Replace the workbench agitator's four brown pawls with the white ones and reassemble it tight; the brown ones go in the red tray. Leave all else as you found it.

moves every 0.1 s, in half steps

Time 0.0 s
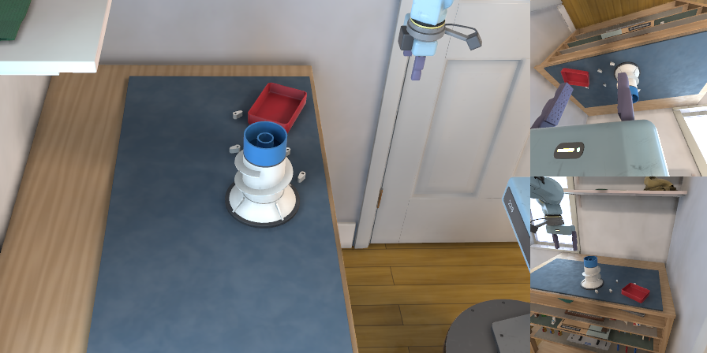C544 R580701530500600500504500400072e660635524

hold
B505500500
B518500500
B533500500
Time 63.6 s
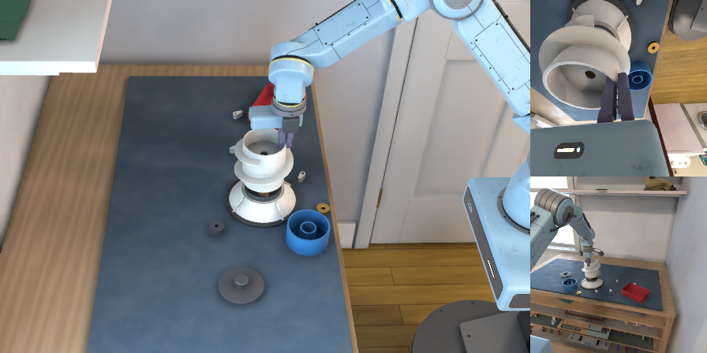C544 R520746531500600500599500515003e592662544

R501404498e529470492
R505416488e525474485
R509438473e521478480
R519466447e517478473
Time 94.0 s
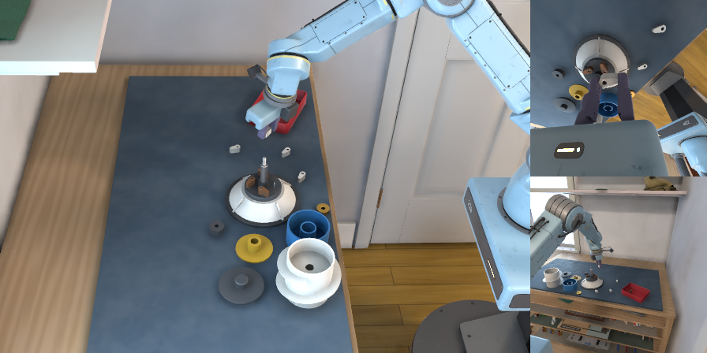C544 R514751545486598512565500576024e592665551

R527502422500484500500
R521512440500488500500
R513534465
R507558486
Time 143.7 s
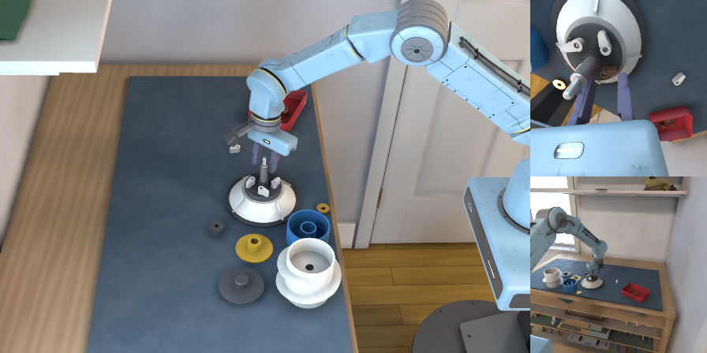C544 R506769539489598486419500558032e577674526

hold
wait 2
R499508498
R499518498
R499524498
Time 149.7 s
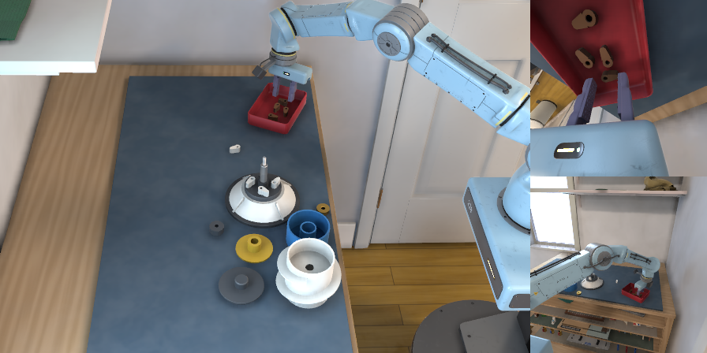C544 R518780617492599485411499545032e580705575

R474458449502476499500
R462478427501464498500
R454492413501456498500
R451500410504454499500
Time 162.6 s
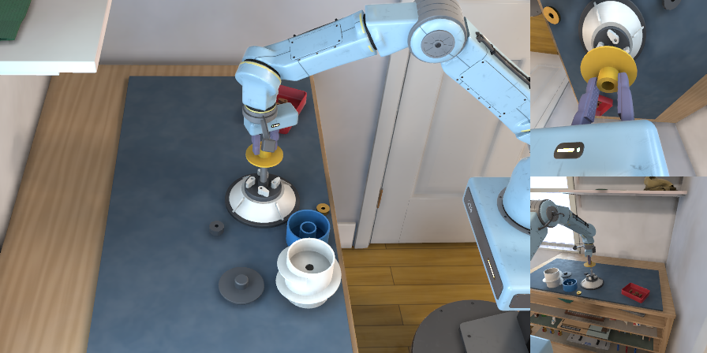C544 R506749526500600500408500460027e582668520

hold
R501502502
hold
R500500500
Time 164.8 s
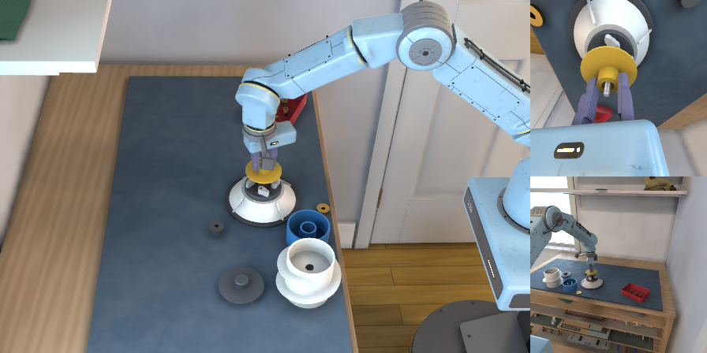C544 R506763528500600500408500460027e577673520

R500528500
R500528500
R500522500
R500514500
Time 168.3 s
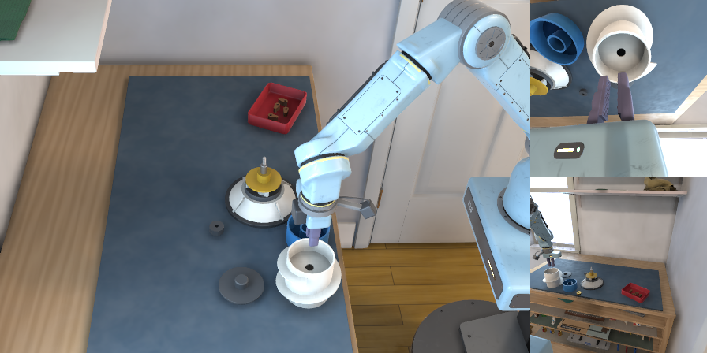C544 R534754466500600501524501403012e592659502

R535530424500450500500
R523522448498466501500e490512486
R513512472498482501500
R504506493
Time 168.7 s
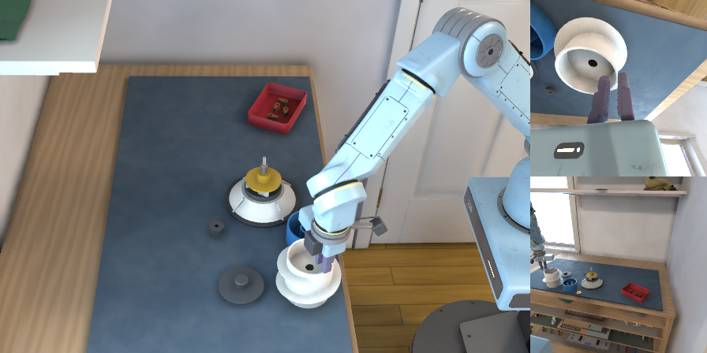C544 R538758456499600500545500411012e591661498

hold
R500500500
hold
hold
R498512501
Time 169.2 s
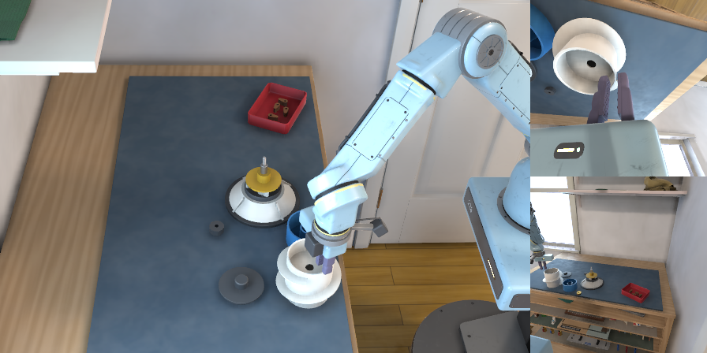C544 R538758456499600500545500410012e591661498

R499526502
R499532502
R499530502
R499524504
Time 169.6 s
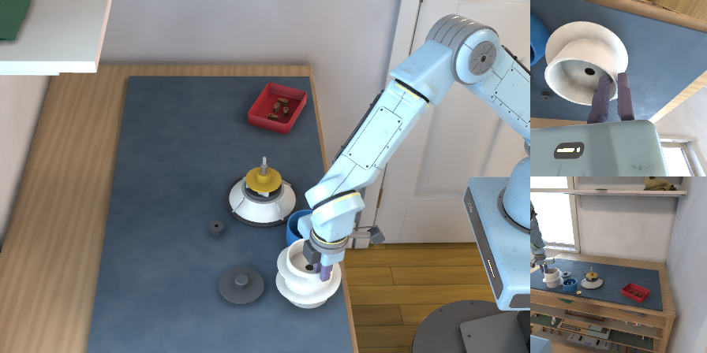C544 R538765456499600500545500410012e588664497

R497516505
hold
hold
R500500500500500500487
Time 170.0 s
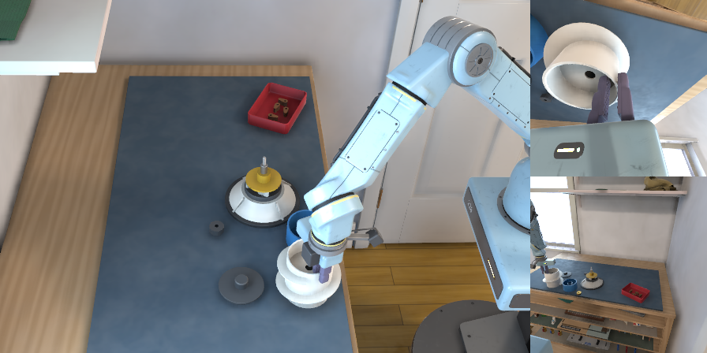C544 R537766457499600500544500410012e587664497

hold
hold
hold
hold
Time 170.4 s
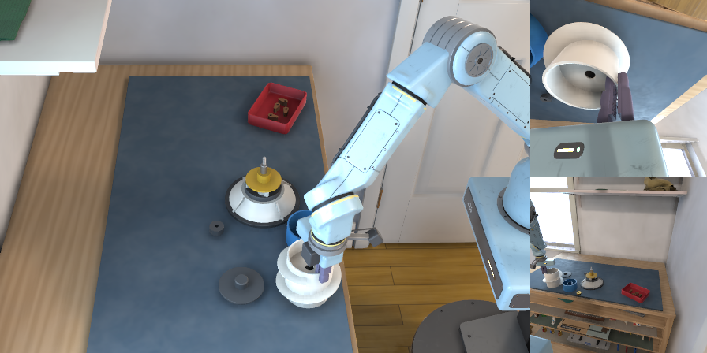C544 R537766457499600500545500410003e587664497

hold
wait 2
R500494500
R499482504
R495456514
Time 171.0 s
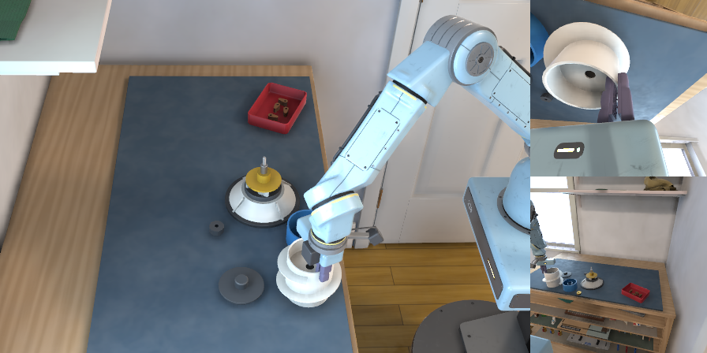C544 R537765457500600500544500410003e588664497

R491434527
R483422546
R475416563
R472418572
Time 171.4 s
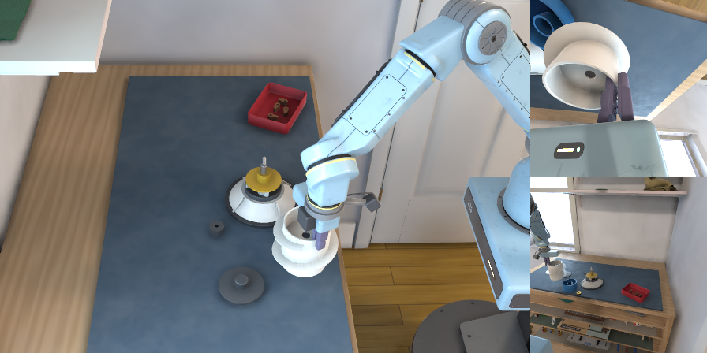C544 R534749466499600500544500410003e593657504

R471420576
R471426578
R469434583
R466454590
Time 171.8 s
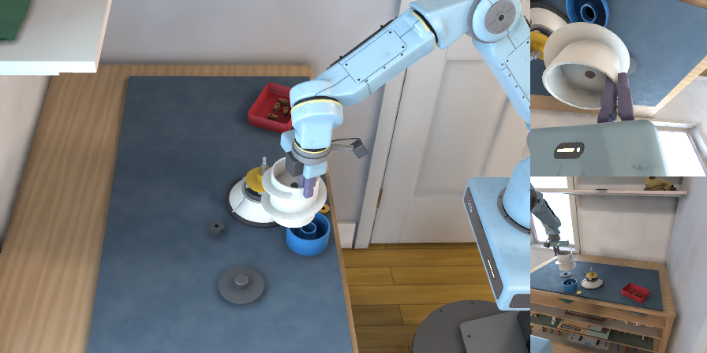C544 R528733484499600500544500410003e598652513

R462474597
R461488602
R460496604
R464500597
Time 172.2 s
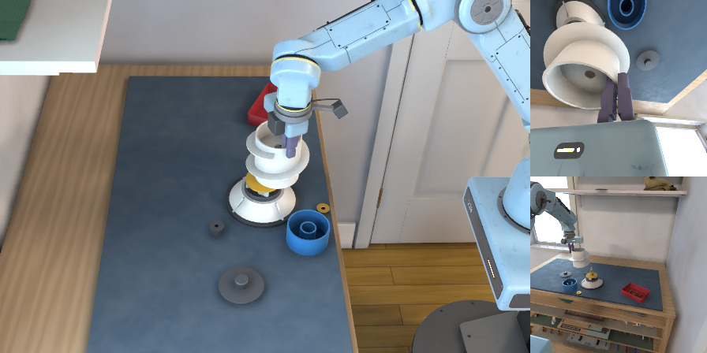C544 R520729505500600500544500410003e596654522

R469504583
R479506560
R489510530
R496508509
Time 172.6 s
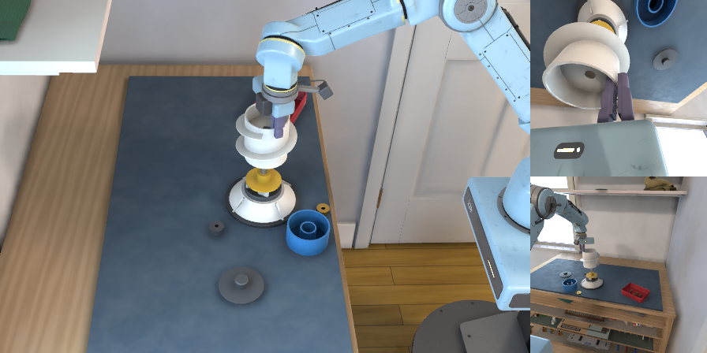C544 R515731519500600500544500410003e593657528

R499502502
hold
hold
hold
R500512500
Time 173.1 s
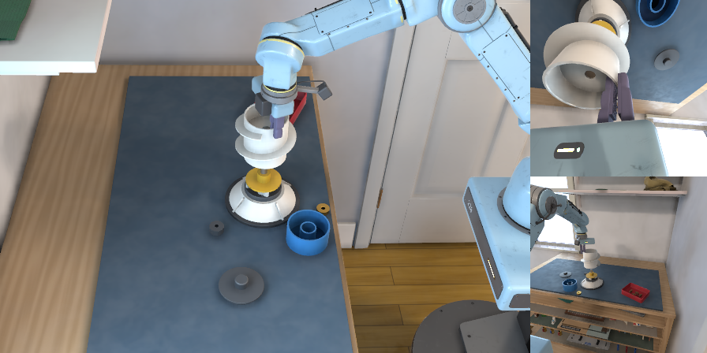C544 R515731519499600500544500410003e593657528

R500526500e492510508
R500546500e486514510
R500558500
R500560500
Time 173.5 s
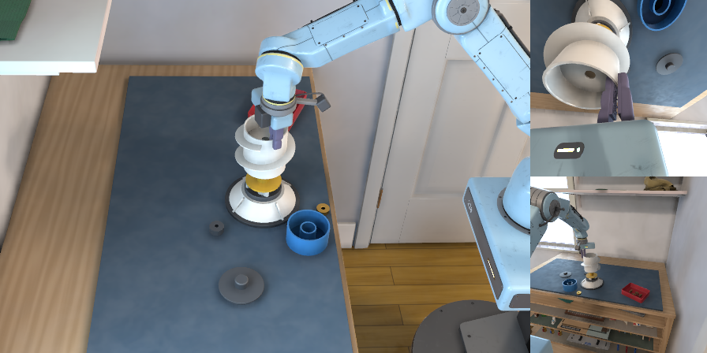C544 R515740519500600500545500410003e590660529

R500552500
R500536500
R500524500
R500518500
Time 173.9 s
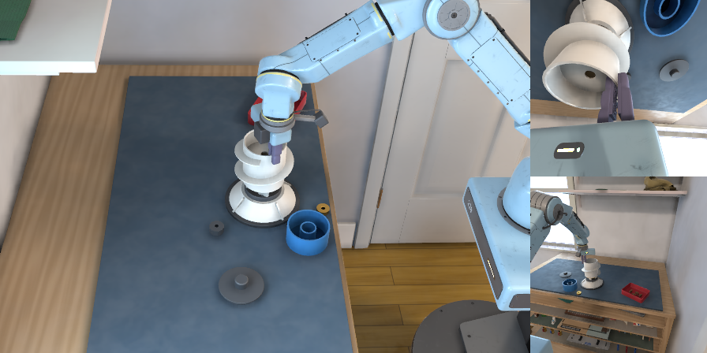C544 R515749519499600500545500410003e587663530

R500518500
R500520500
R500520500
R500516500
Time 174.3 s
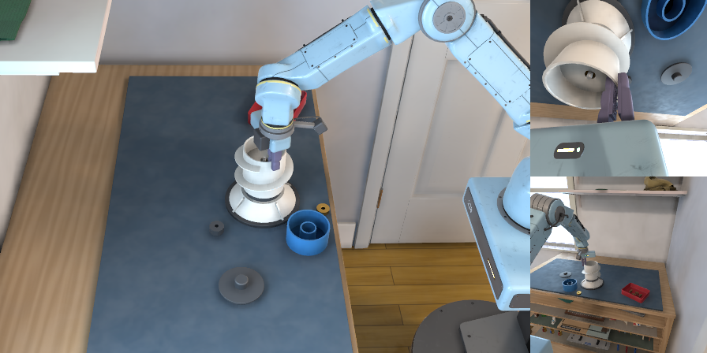C544 R514753519500600500545500410003e586664530

R500514500
R500514500
R500514500
hold
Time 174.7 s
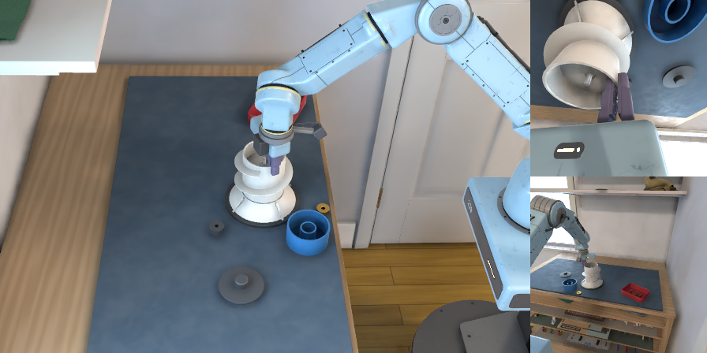C544 R514757519499600500544500410003e585666530

hold
R500502500502500499500
hold
hold
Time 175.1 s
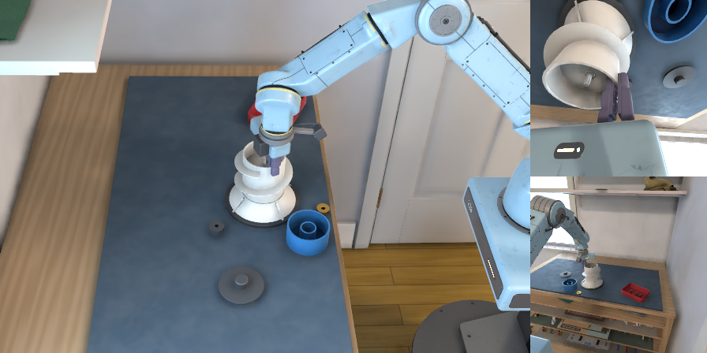C544 R514757519499600501544501410003e585666530

R501502502500500500510
R500502500500500500507
hold
hold
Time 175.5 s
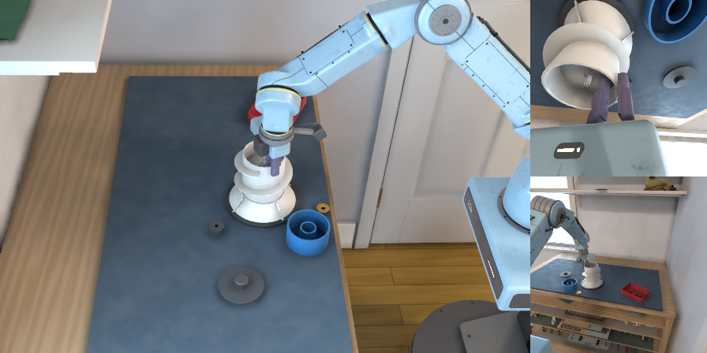C544 R514757519499600500544501410013e585666530

hold
hold
R503498497
R505496495
R503488495
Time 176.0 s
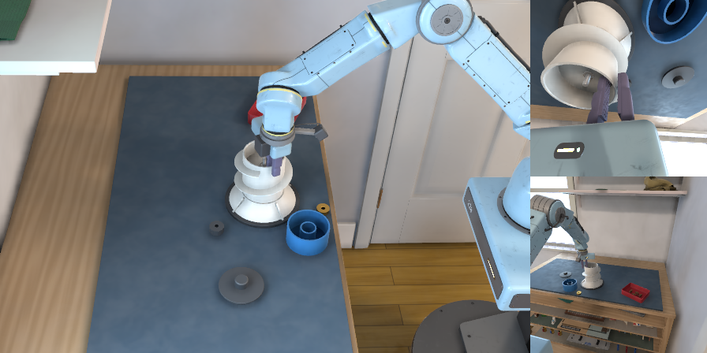C544 R515756518499600501544501410013e585665529

R501480498500498500500
R506466500500494500500
R517458502500488500522
R541470506500470500500
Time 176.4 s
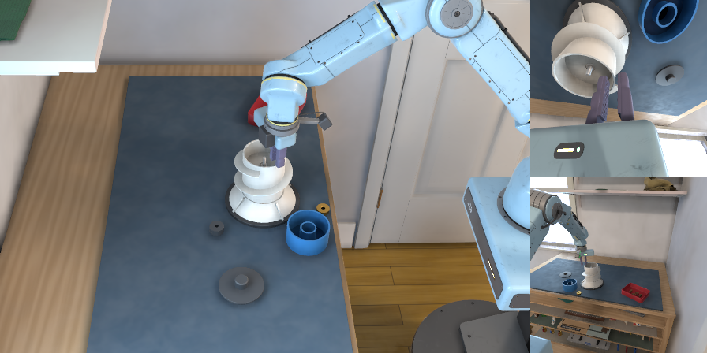C544 R518749518499600501551501414017e588662529

R566488507500450500500
R586496510499436498500
R594500510499430498500
R594514510500430500500
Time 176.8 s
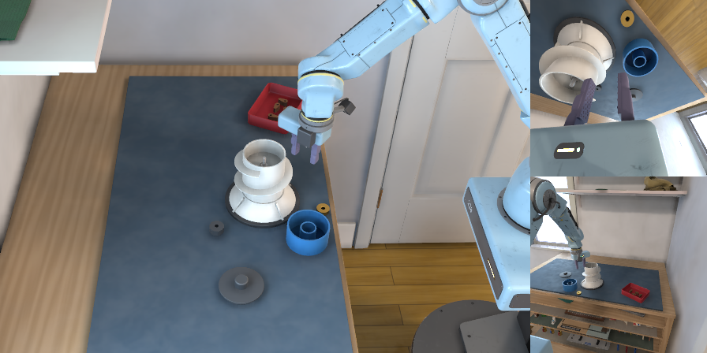C544 R536749520499600500585501448035e600653534

R583530509500438500500
R560556507499456498500
R536580505499474498500
R515596502500488500500
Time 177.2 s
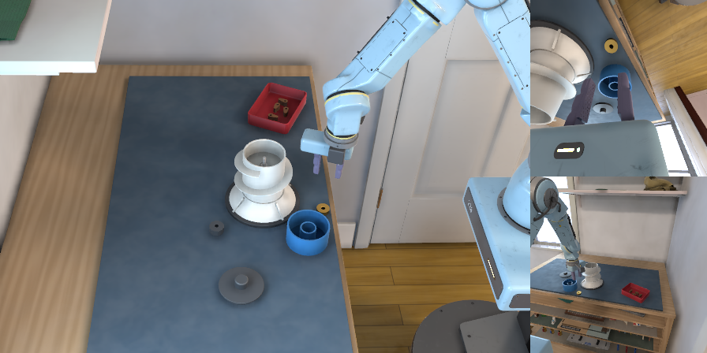C544 R548763521500600500597500475035e603652538

R504596499
R500590500500500500500e443548505
R498576501
R500550500
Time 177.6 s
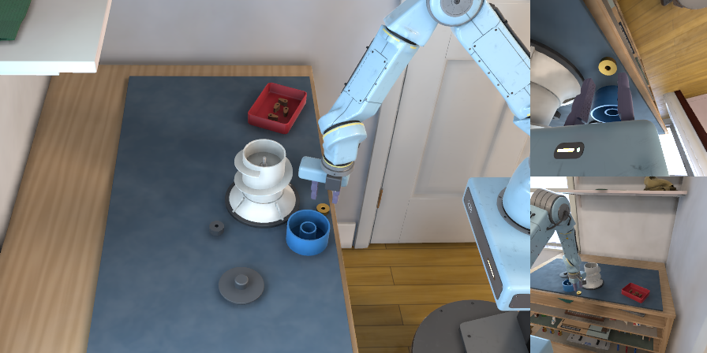C544 R548781521500600500597500475035e591661539

R499526498
R500510500
hold
hold
hold
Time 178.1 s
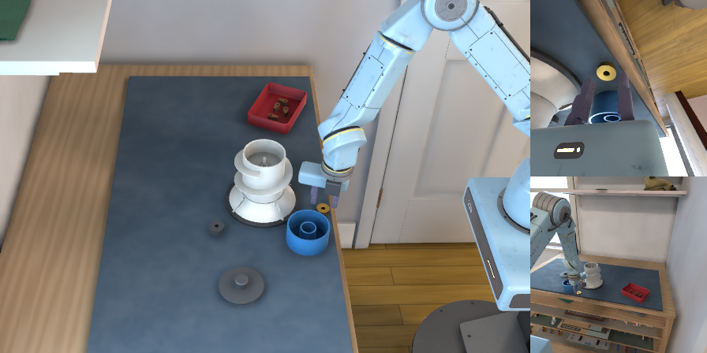C544 R548783521500600500597500475035e589663538

hold
R500504500
R498508501
R498510501
R500510500
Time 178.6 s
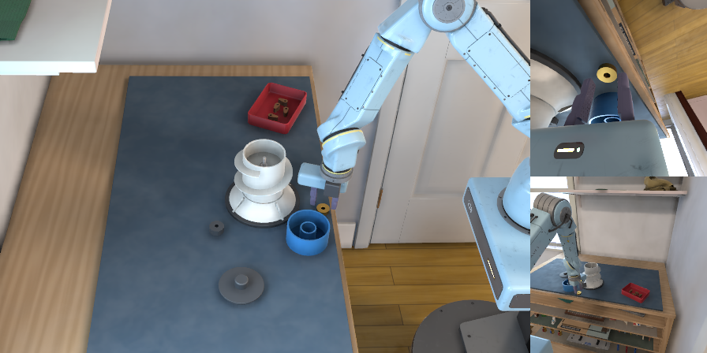C544 R547784521500600500597500475035e588664538

R500512500
R499516498
R496514501
R494510502
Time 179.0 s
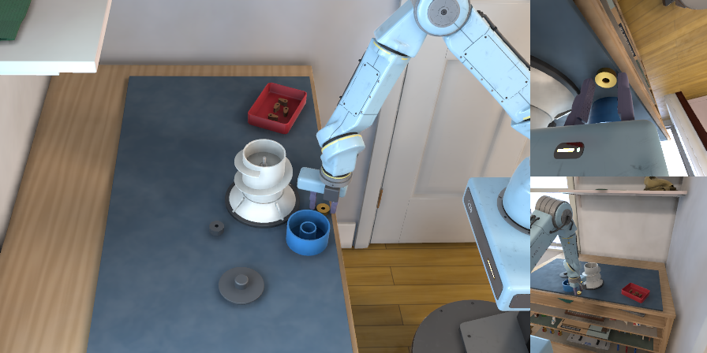C544 R547787521500600500597500475035e586666537

hold
R498502501
R500500500500500500465
hold
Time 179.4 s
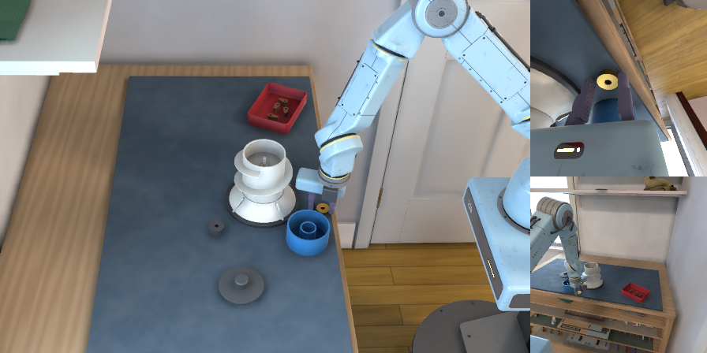C544 R547788522500600500597500475031e585667537

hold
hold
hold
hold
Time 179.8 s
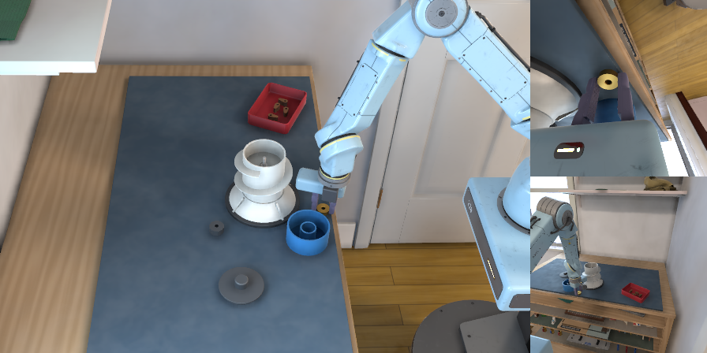C544 R547788521500600500597500475027e585667537

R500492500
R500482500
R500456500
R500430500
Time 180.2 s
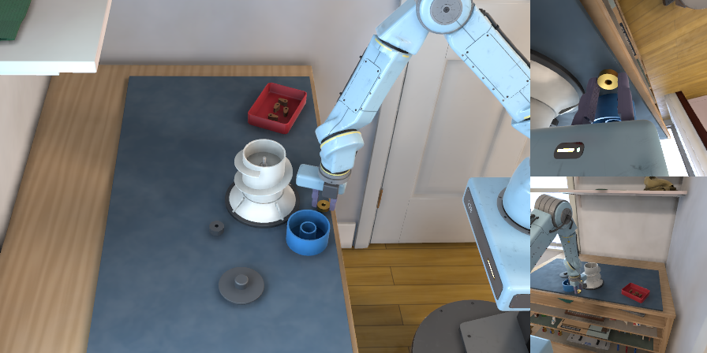C544 R547783521500600500597500475027e588664538

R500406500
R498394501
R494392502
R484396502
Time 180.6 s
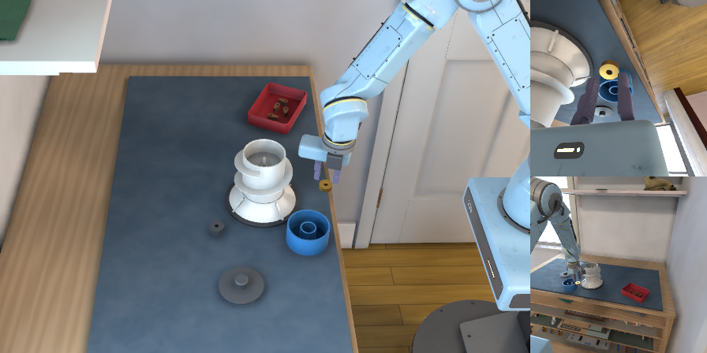C544 R546761522499600501597501475028e602653539

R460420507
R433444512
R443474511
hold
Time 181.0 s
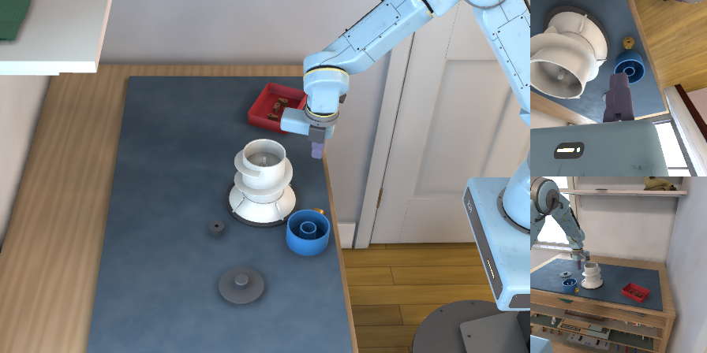C544 R536748524500600500597500475000e602652539

hold
hold
R500502500500500500535
R505506495500502500500
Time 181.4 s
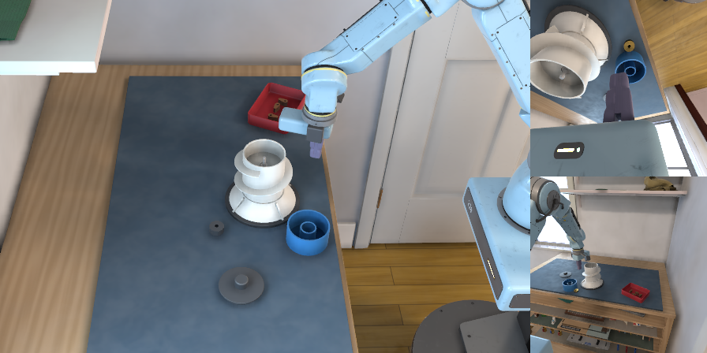C544 R536748524500600500597500475000e602653539

R509514487500504500500
R520534474500510500500
R529556461500514500500
R528572459500514500500
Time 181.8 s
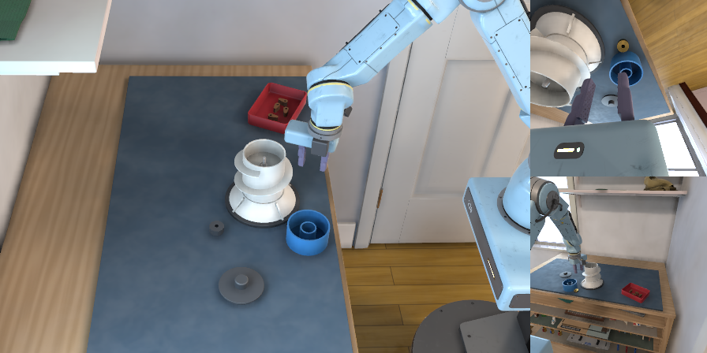C544 R539755518500600500595500469035e600653536

R524582467500510500500
R516580481500506500500
R508568492
R503544497
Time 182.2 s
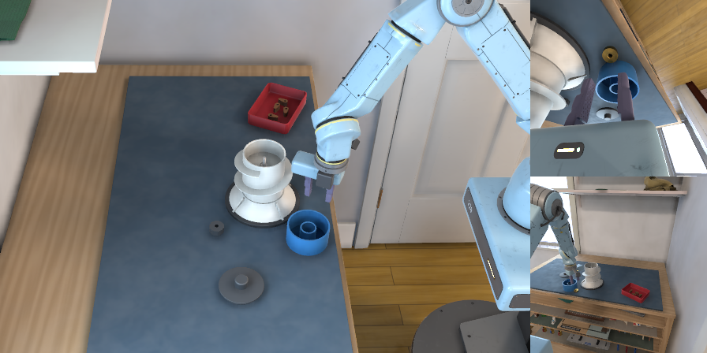C544 R543772514500600500593500464035e592659533

R502522499
R500508500
hold
R498500501
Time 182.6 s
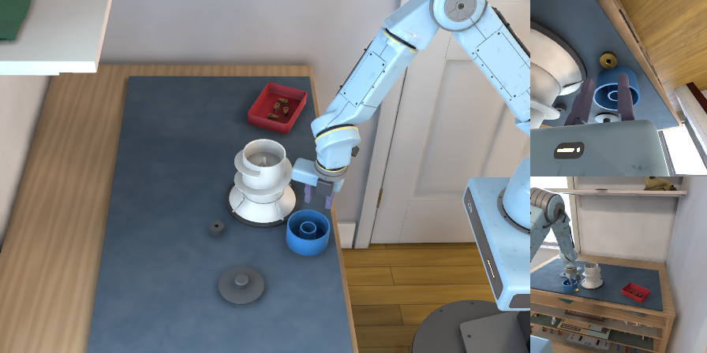C544 R543775513500600500593500464035e590661533

hold
hold
hold
R500510500
R500524500
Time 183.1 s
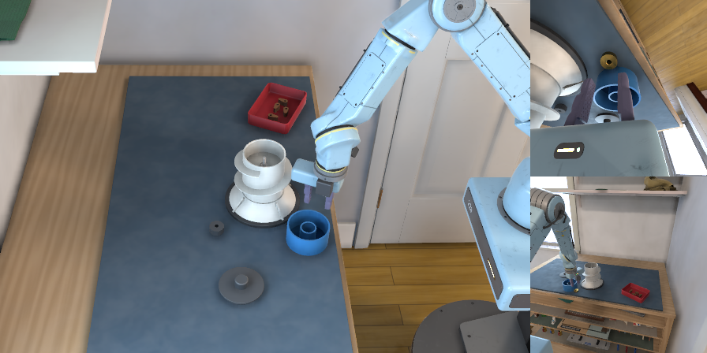C544 R543776514500600500593500464035e590661533

R500540500
R500548500
R500542500500502500500
R500530500
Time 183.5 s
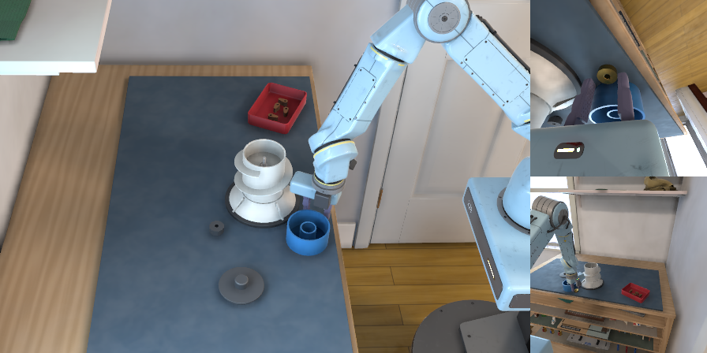C544 R543785514500600500593500463035e585666532

R498520501
R495514503
hold
R498502501
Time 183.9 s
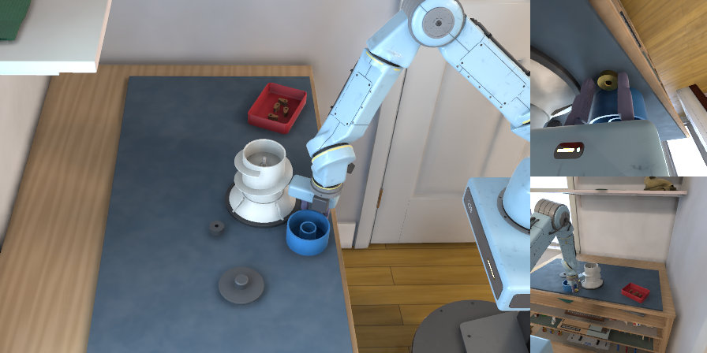C544 R542788514500600500593500463035e583668532

R500500500501500502465
hold
hold
hold
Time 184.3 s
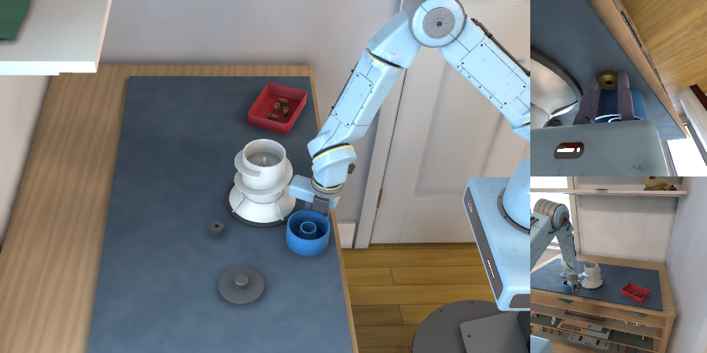C544 R542788514499600500593501463026e583668531

hold
hold
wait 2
R500492500
R500482500
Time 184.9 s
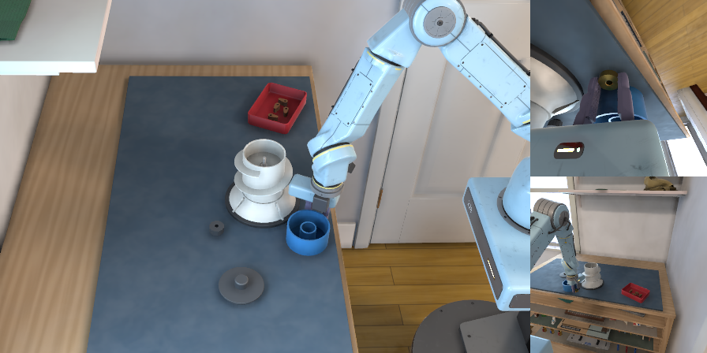C544 R542787514499600500593501463025e583668531

R500458500
R499432498
R500408500
R500396500
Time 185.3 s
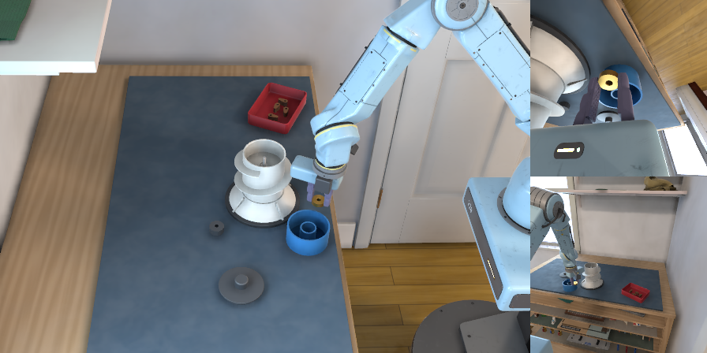C544 R542771514499600501593501463025e591660533

R496392501
R489396505499500498500
R467416515
R441440526
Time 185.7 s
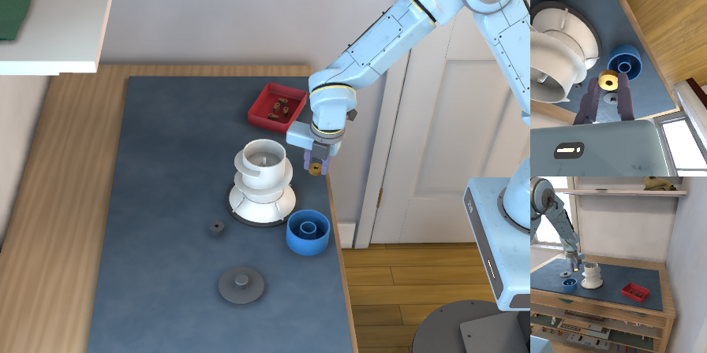C544 R537750516499600500593501463025e601652534

R419468538
R406488544
R408500543
R421504536
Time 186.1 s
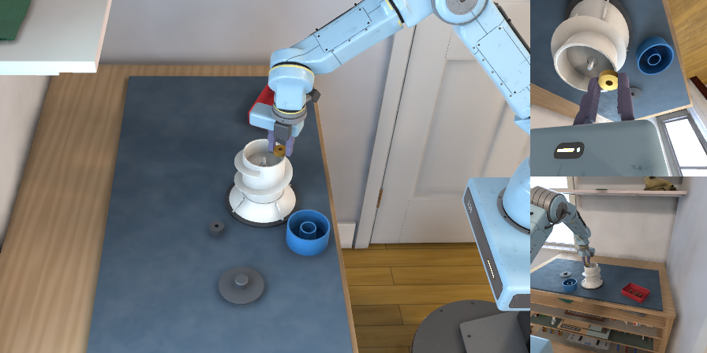C544 R518748525500600500593500463025e592660537

R447508525
R471514514
hold
hold
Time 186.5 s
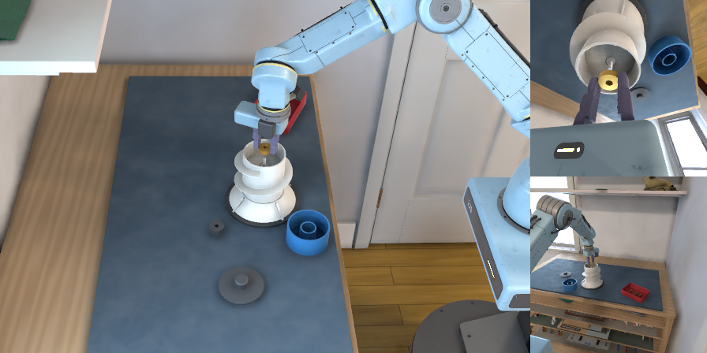C544 R513750528500600500593500463025e587666539

R500500500
hold
hold
hold
R500508500
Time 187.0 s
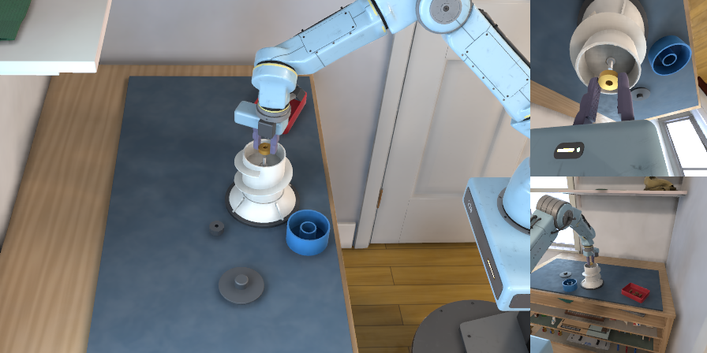C544 R513750528500600500593501463025e587666539

R498518501
R500524500
R500522500
R500518500
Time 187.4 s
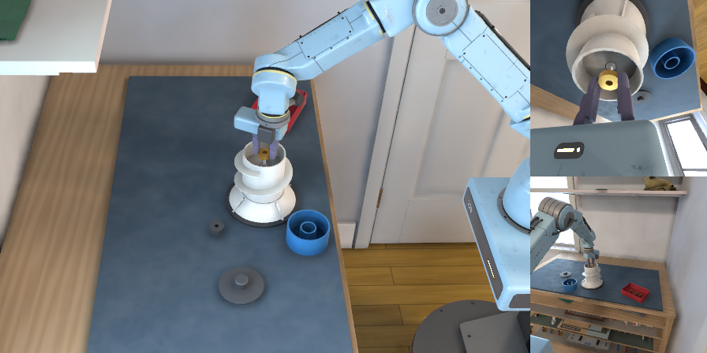C544 R513754528500600500593501463025e585667539

R500518500
R500520500e494510508
R500520500e494510508
R501518502e495508503
